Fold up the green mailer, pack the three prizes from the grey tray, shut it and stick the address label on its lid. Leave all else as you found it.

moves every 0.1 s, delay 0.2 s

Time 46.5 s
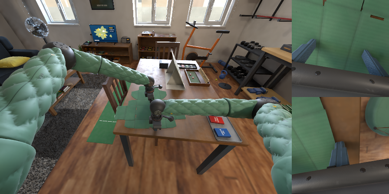C541 R515659352500600501501501400000e639594334 L513658415517599500501500400110e407541362 E500540

R499480509517500500500
R499479513517500500500
R499479520514500500500
R499481527510500500500e499487505
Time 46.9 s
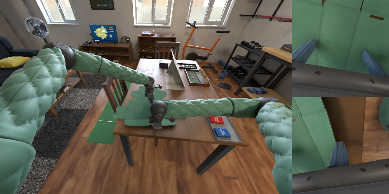C541 R515654353500598518501518402000e640591334 L513658415517599500501500400109e407541362 E500540

R499485535507500500500
R499491540505500500500
R499496535503500500500
R499499526503500500500
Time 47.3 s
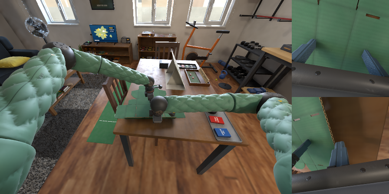C541 R515646366500594533501533406000e640586336 L513658415517599500501500400110e407541363 E500540

R499502520503500500500
R499504515
R500498498496500500500
R500491481490500500500
